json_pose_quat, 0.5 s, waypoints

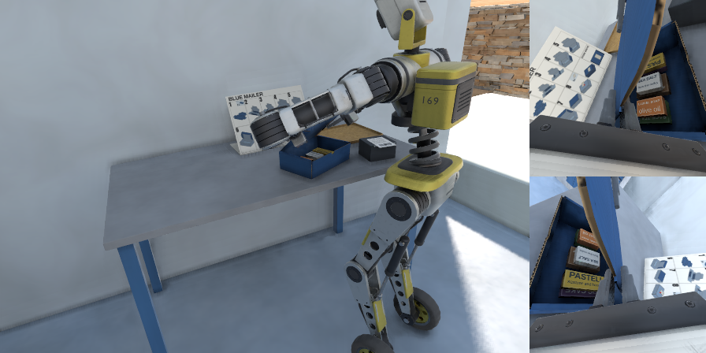R 419 -90 156, 43 79 -44, 64 7 76, 12. L 419 95 158, 44 -78 -43, -64 6 -77, 8. Base. Camera -431 1036 575, 69 -59 -42, -68 -73 -8
{"right": {"position": [0.419, -0.090, 0.156], "rotation": [0.014, -0.428, -0.731, -0.531], "gripper": 0.012}, "left": {"position": [0.419, 0.095, 0.158], "rotation": [0.011, 0.432, -0.728, 0.532], "gripper": 0.008}, "base": [0.000, 0.000, 0.000]}

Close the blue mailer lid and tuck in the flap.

{"right": {"position": [0.400, -0.132, 0.159], "gripper": 0.050}, "left": {"position": [0.420, 0.093, 0.157], "rotation": [0.011, 0.431, -0.728, 0.533], "gripper": 0.007}}
